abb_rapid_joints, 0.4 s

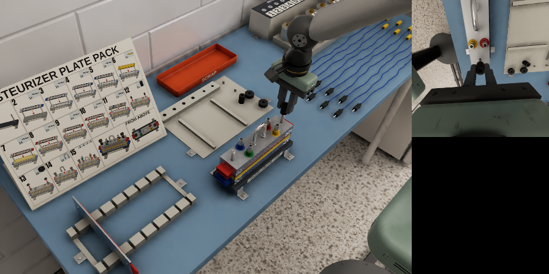R joints -1 18 16 112 -6 51 -69, 476 118 1026, 0 0 -100, 100 0 0, 19. Torso joints 548. Base. Camera 95 825 1724, 47 -50 -73, -70 -71 4
MoveAbsJ [-1.4,18.2,16.2,111.9,-6.4,51.0,-69.1], vmax, fine, tool0;
g_MoveTo 18.8;
Set_torso [548.0];
Set_base [0.0,0.0,0.0];

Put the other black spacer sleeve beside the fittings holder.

MoveAbsJ [1.4,21.8,15.0,100.0,-6.5,59.2,-74.0], vmax, fine, tool0;
g_MoveTo 0.0;
Set_base [0.0,-0.2,0.0];
